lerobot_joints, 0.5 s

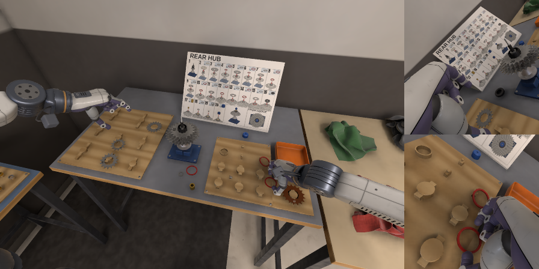R joints 62 51 -90 110 38 -49 69, 521 -142 4, -7 20 -98, 98 18 -3, 28, tips 16 17 106, 16 77 107, 6 43 74, -10 40 66, -22 39 60. L joints 43 90 -52 102 136 -33 -57, 527 398 197, 31 -26 -92, -71 58 -40, 49, tips 15 -3 124, 15 -91 126, 7 -43 74, -10 -40 66, -21 -39 60. Torso joints 708. Base. Head 13 45. Camera 129 18 596, 68 16 -71, 23 -97 0
{"right_j1.pos": 62.3, "right_j2.pos": 51.4, "right_j3.pos": -89.5, "right_j4.pos": 110.5, "right_j5.pos": 38.3, "right_j6.pos": -48.6, "right_j7.pos": 69.1, "right_grip.pos": 29, "right_thumb_x.pos": 16.0, "right_thumb_y.pos": 17.4, "right_thumb_z.pos": 106.4, "right_index_x.pos": 16.2, "right_index_y.pos": 76.8, "right_index_z.pos": 107.3, "right_middle_x.pos": 6.2, "right_middle_y.pos": 43.2, "right_middle_z.pos": 74.3, "right_ring_x.pos": -10.0, "right_ring_y.pos": 40.1, "right_ring_z.pos": 66.1, "right_little_x.pos": -21.7, "right_little_y.pos": 39.3, "right_little_z.pos": 59.8, "left_j1.pos": 43.0, "left_j2.pos": 90.3, "left_j3.pos": -51.5, "left_j4.pos": 101.8, "left_j5.pos": 136.3, "left_j6.pos": -33.5, "left_j7.pos": -57.1, "left_grip.pos": 51, "left_thumb_x.pos": 15.0, "left_thumb_y.pos": -3.0, "left_thumb_z.pos": 124.4, "left_index_x.pos": 15.3, "left_index_y.pos": -90.7, "left_index_z.pos": 125.5, "left_middle_x.pos": 6.6, "left_middle_y.pos": -43.4, "left_middle_z.pos": 74.2, "left_ring_x.pos": -9.9, "left_ring_y.pos": -40.4, "left_ring_z.pos": 66.0, "left_little_x.pos": -21.4, "left_little_y.pos": -38.8, "left_little_z.pos": 59.6, "t1.pos": 708.5, "forward.pos": 0.0, "left.pos": 0.0, "turn_left.pos": 0.0, "pan.pos": 13.1, "tilt.pos": 45.4}

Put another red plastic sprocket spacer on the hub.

{"right_j1.pos": 61.3, "right_j2.pos": 51.2, "right_j3.pos": -89.6, "right_j4.pos": 109.7, "right_j5.pos": 37.1, "right_j6.pos": -47.8, "right_j7.pos": 69.4, "right_grip.pos": 29, "right_thumb_x.pos": 15.8, "right_thumb_y.pos": 17.4, "right_thumb_z.pos": 106.7, "right_index_x.pos": 16.0, "right_index_y.pos": 76.3, "right_index_z.pos": 107.5, "right_middle_x.pos": 6.2, "right_middle_y.pos": 43.2, "right_middle_z.pos": 74.4, "right_ring_x.pos": -10.3, "right_ring_y.pos": 40.2, "right_ring_z.pos": 66.2, "right_little_x.pos": -21.4, "right_little_y.pos": 39.6, "right_little_z.pos": 59.2, "left_j1.pos": 43.0, "left_j2.pos": 90.1, "left_j3.pos": -51.5, "left_j4.pos": 101.7, "left_j5.pos": 136.1, "left_j6.pos": -33.5, "left_j7.pos": -57.0, "left_grip.pos": 51, "left_thumb_x.pos": 15.1, "left_thumb_y.pos": -3.4, "left_thumb_z.pos": 124.5, "left_index_x.pos": 15.2, "left_index_y.pos": -91.0, "left_index_z.pos": 125.6, "left_middle_x.pos": 6.6, "left_middle_y.pos": -43.4, "left_middle_z.pos": 74.3, "left_ring_x.pos": -9.9, "left_ring_y.pos": -40.1, "left_ring_z.pos": 65.2, "left_little_x.pos": -21.2, "left_little_y.pos": -38.7, "left_little_z.pos": 59.6, "t1.pos": 708.4, "forward.pos": 0.0, "left.pos": -0.1, "turn_left.pos": 0.0, "pan.pos": 13.1, "tilt.pos": 45.4}
